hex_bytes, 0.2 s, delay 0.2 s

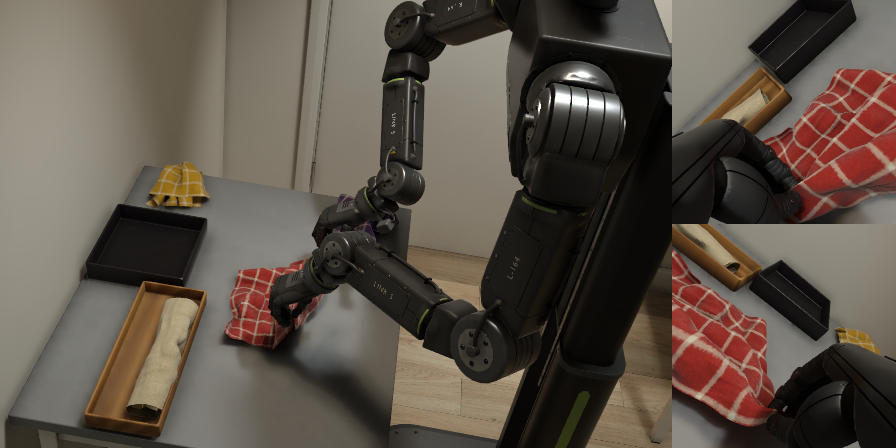R 100 1048 1208, -7 100 -6, -98 -6 19, 0, tips 14 37 102, 18 48 104, 3 49 104, -11 45 102, -23 46 92. L 35 1039 1025, 10 99 5, 98 -9 -19, 0, tips 13 -37 102, 17 -48 105, 4 -48 105, -11 -44 102, -23 -45 92. Base. Camera 1111, 7 63 77, 99 -11 0

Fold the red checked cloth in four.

81A76E83186F80681DFFF8008008008008008008008008008008008008008008007DE87682A77480A80AFFF800800800800800800800800800800800800800800800800800800
